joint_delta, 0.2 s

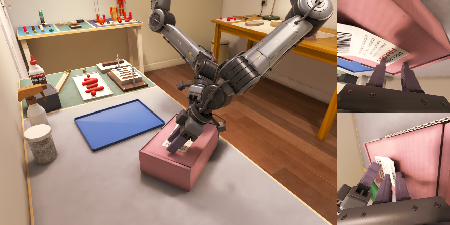R joints 22 -7 -84 60 45 -51 -50, 461 130 118, 74 6 -67, -67 -5 -74, 13. L joints 43 29 -66 59 -41 -5 36, 577 136 109, 28 -50 -82, 87 49 0, 36. Torso joints 684. Base. Camera 1072 442 580, -72 -46 -52, -54 84 0

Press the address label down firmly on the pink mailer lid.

R500501500502501499499500 L498498498497503498498500 B500500500
